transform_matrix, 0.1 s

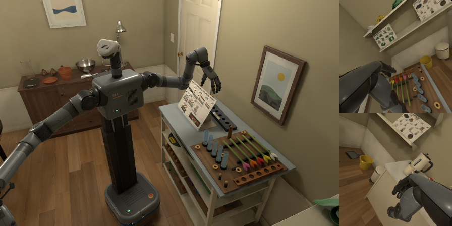R 393 -755 195, 1 1 -100, 99 10 1, 33, tips 17 22 123, 26 71 125, 6 71 125, -13 41 67. L 407 442 514, 1 0 -100, -100 0 -1, 96, tips 17 13 122, 29 -106 123, 6 -107 125, -18 -107 121. Base. Camera 1235 -563 1186, -64 53 -56, 63 77 0
right matrix: -0.100 0.995 0.011 0.393 0.995 0.100 0.008 -0.755 0.007 0.012 -1.000 0.195; gripper: 0.033; thumb: 0.017 0.022 0.123; index: 0.026 0.071 0.125; middle: 0.006 0.071 0.125; ring: -0.013 0.041 0.067
left matrix: 0.000 -1.000 0.009 0.407 -1.000 0.000 0.001 0.442 -0.001 -0.009 -1.000 0.514; gripper: 0.096; thumb: 0.017 0.013 0.122; index: 0.029 -0.106 0.123; middle: 0.006 -0.107 0.125; ring: -0.018 -0.107 0.121
base: 0.000 0.000 0.000

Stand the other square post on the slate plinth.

right matrix: -0.100 0.995 0.003 0.401 0.995 0.100 0.008 -0.755 0.008 0.004 -1.000 0.192; index: 0.025 0.070 0.125
left matrix: 0.000 -1.000 0.000 0.417 -1.000 0.000 0.000 0.443 0.000 0.000 -1.000 0.510
base: -0.007 0.000 -0.006
